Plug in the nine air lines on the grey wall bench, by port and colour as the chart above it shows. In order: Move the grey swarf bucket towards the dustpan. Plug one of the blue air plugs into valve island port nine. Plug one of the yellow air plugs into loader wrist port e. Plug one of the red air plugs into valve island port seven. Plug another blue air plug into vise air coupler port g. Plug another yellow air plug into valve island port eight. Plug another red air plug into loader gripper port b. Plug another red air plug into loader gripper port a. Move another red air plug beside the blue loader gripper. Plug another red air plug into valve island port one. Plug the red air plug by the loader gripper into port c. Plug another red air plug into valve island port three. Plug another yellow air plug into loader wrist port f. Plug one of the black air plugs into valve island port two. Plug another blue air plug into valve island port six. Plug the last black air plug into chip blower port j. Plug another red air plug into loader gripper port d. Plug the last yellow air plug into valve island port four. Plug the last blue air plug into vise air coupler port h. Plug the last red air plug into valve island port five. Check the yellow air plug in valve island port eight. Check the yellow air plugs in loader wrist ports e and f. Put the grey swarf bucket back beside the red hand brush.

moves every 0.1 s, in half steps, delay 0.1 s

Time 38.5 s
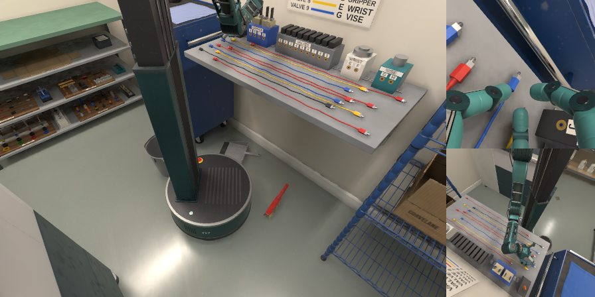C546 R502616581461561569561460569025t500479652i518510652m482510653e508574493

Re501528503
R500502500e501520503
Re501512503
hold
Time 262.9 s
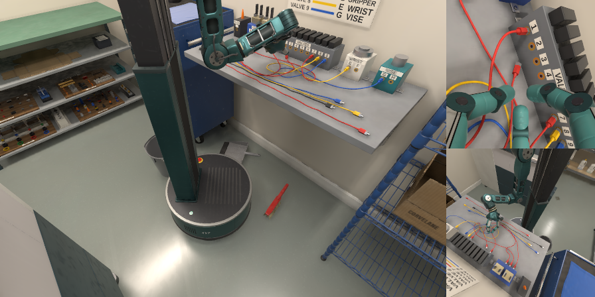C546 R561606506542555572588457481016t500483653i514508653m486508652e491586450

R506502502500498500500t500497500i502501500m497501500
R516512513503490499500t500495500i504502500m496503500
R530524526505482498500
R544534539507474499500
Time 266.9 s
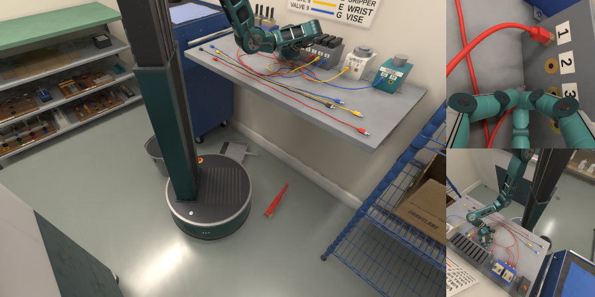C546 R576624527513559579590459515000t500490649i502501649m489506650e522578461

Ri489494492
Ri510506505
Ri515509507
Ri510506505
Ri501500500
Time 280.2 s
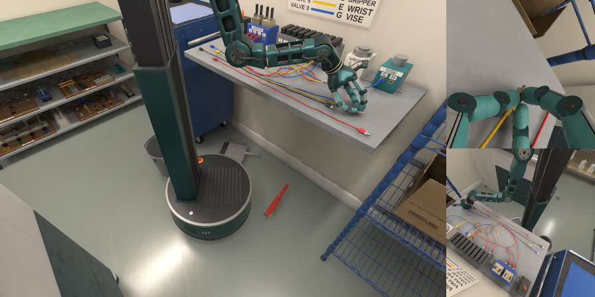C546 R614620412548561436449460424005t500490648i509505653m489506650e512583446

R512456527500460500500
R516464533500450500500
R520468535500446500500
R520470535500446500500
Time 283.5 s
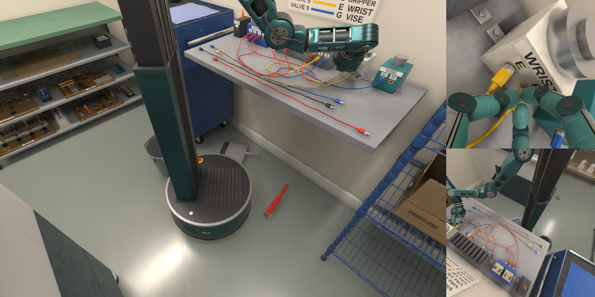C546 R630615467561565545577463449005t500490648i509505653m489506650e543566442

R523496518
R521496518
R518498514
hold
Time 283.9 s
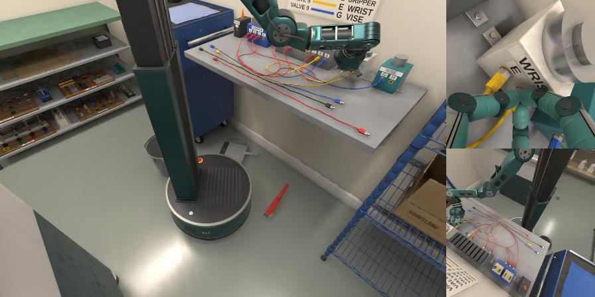C546 R631614468561566544577463449003t500490648i506504652m489506650e545565442

Ri505503502
R513500510i507504503
R505500504i509505503
R497500497i510506504
R495500496i512507504
R497500497
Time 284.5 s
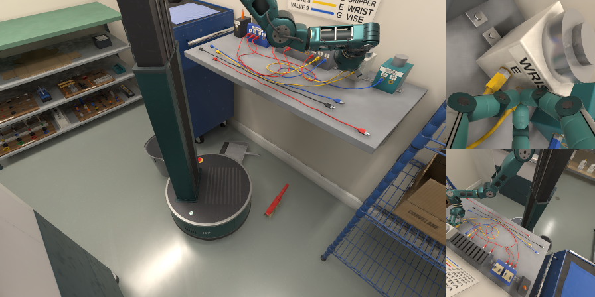C546 R631614468562565545577462449004t500490648i507504652m489506650e544566442

R497500497
hold
hold
hold
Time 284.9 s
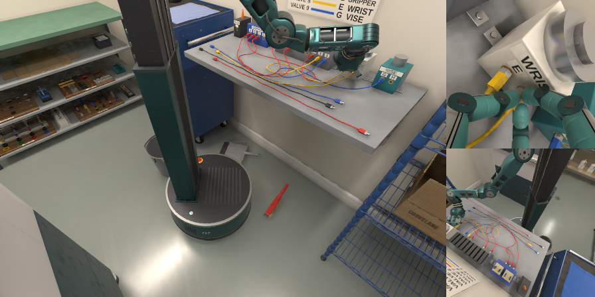C546 R631614468562565545577462449005t500490648i509505653m490506650e543566442

hold
R498498495t500514492i499500500m520488485
Rt500503498m505497497
R496498494t500499500i501500500m499500500
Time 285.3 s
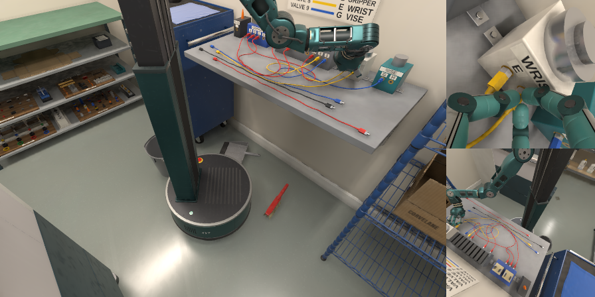C546 R631614468562565545577462449005t500490648i509505653m490506650e543566442

R492496492
R486484487
R480470480499498502500
R463460469500498500500i502501500
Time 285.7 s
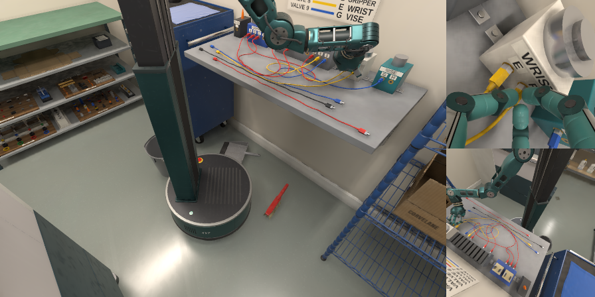C546 R629612466562565545577462449007t500489649i509505653m489507650e541567441

R447464455501502498500t500498502i505503500m499501501
R443478456501520498500t500496503m498501502
R451490463500540500500t500496503m498501502
R454498471500552500500t500497502m498501501
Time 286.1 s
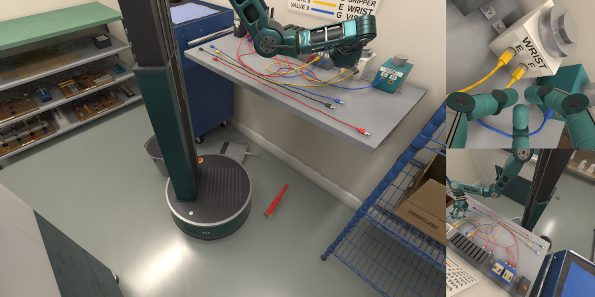C546 R621606458564565542574462445011t500487650i513507652m488507651e533573439

R457500473500554500500t500498501m499501501
R455502472500556500500
R458500471501554498500
R458500471501554498500
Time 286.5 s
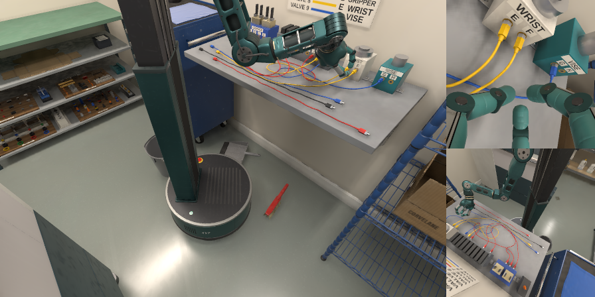C546 R612606451574565515549462422016t500484652i514508653m486508652e516581443

R458502471501554498500
R459504469501554498500
R459506469499554497500
R461508470497554497500
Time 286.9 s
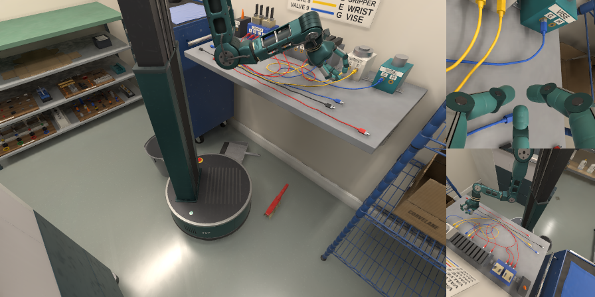C546 R602606443575564483511462408016t500484652i514508653m486508653e498585448

R460510472497556497500
R463510471498556495500
R463510471500554496500
R464510471499552497500
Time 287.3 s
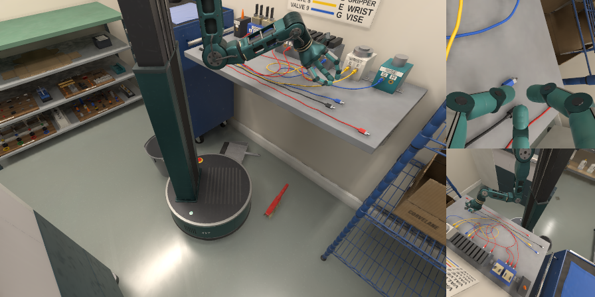C546 R595608437565562457479461411016t500484652i514508653m486508653e491586449

R468514473496548498500
R477530482496532498500
R489544491498516499500
R494534498500506500500
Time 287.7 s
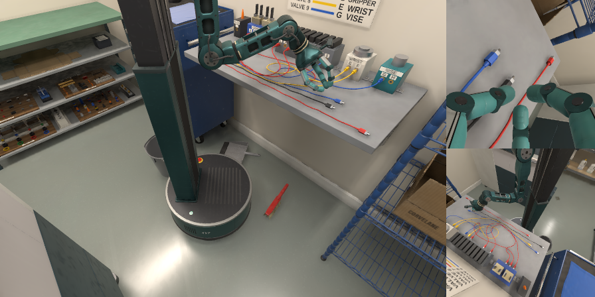C546 R588611431550560438451460422016t500484652i514508653m486508653e487586449

R498514499
hold
hold
R513510486t500497500i502501500m497501500
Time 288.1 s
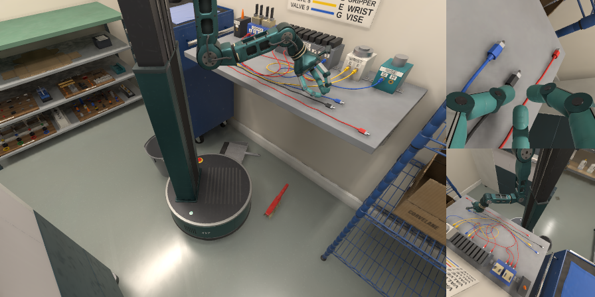C546 R587616431548560436449460424016t500484652i514508653m486508653e486586449

R526522474t500495500i504502500m496502500
R531532470
R526536474
R515532485
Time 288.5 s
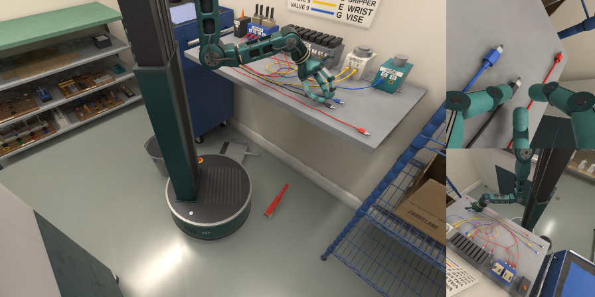C546 R591620427548560436449460424023t500480652i517510653m483510653e489586449

R504526495
R499516502
Rt500498501
Rt500497502m497501501
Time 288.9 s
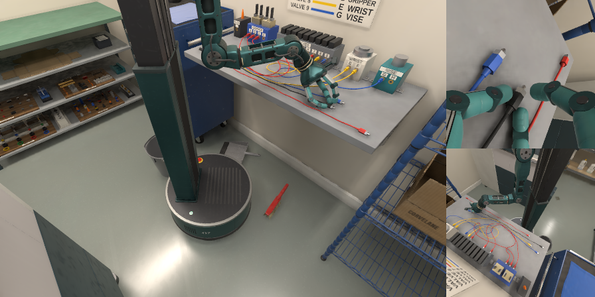C546 R594624425549559436449460424023t500481651i518511653m484509652e491586449

hold
Rt500496502m496502501
R496512498t500502502i495497500m502499501
Rt500502501
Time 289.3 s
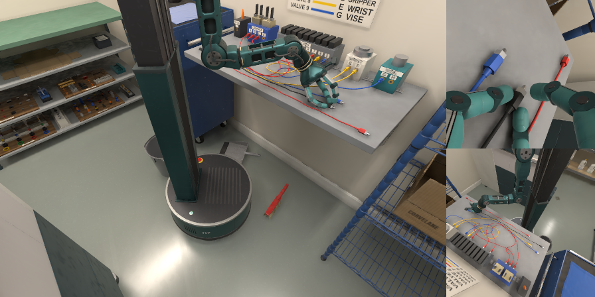C546 R594624425549559436449460424022t500482651i518511653m484509652e491586449

Rt500503501
Rt500499501i495497500m499501501
Ri495497500
Rt500498500
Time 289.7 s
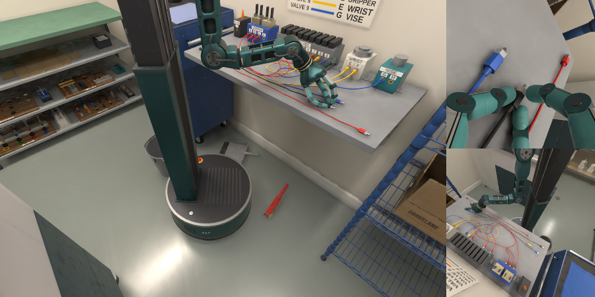C546 R593624425549560436449460424015t500485652i513508653m486508652e491586449

Ri495497499
Ri495497499
Ri495497500
Ri499500499m500500501
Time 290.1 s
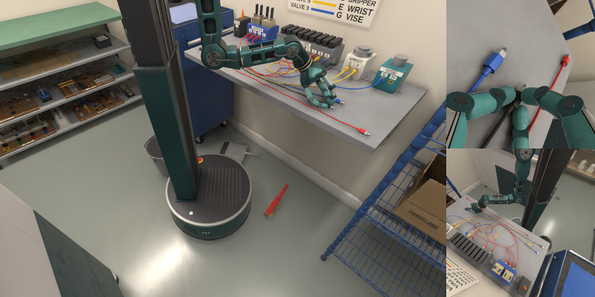C546 R593624425549560436449460424010t500484652i508504652m486508652e491586449

Rt500510496i487493491m514492493
Rt500521488i475486478m526485481
Rt500527482i469482470m533481471
Rt500525484i471483472m530483474
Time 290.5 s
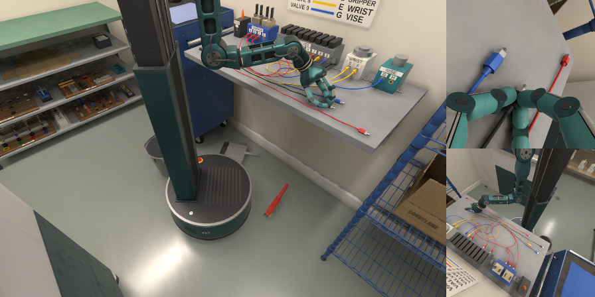C546 R594624424549559436449460424003t500487651i503502650m489506651e491586449

Rt500522486
Rt500522486m530482474
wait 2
Ri511506506
Ri516509508
